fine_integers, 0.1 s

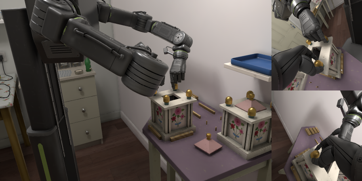R 347 53 175, -1 -2 -100, 63 77 -2, 10, tips 10 24 103, 14 58 105, 5 37 57, -8 34 52, -18 34 47. L 440 102 176, 1 1 -100, 32 95 1, 10, tips 15 -24 104, 12 -58 105, 5 -36 56, -8 -33 51, -18 -33 46. Base. Camera 352 -878 555, -8 92 -37, 100 6 -6
34694,5330,17535,-10575,-29523,298,1033,965,2421,10340,1441,5766,10505,547,3662,5725,-783,3357,5172,-1770,3389,4682,44020,10221,17585,5132,30934,158,1029,1527,-2429,10427,1245,-5819,10501,524,-3617,5615,-820,-3350,5082,-1818,-3350,4601,0,0,0

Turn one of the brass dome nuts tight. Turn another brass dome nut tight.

34786,5393,17616,-4792,-31049,127,1055,1126,2450,10300,1458,5782,10483,548,3665,5686,-795,3359,5109,-1743,3395,4632,44061,10111,17639,-857,31373,86,1151,1334,-2346,10354,1241,-5916,10495,524,-3623,5645,-837,-3378,5042,-1745,-3372,4540,10,2,-1
